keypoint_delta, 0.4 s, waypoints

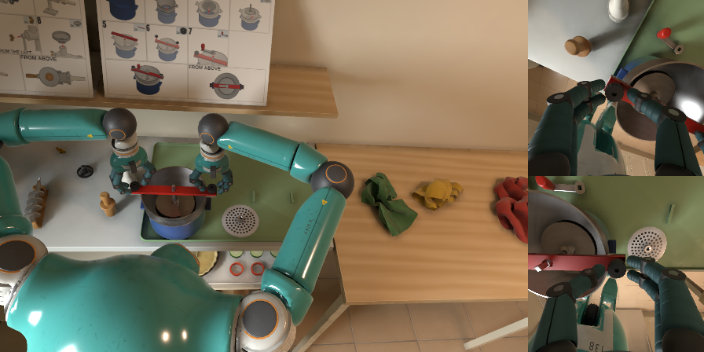R -40 861 599, -1 100 -1, 99 1 12, 30, tips 0 -24 146, 12 23 146, -12 23 147. L -248 861 590, 0 100 -1, 87 1 49, 30, tips 0 24 145, 12 -23 147, -12 -23 147. Base. Camera 1033, 10 79 60, 99 -13 0

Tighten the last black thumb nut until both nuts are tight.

R502499499524501458475501542t500499500i500500501m500500500 L498500501463500530539500470t500500500i500500500m500500500 B500500500
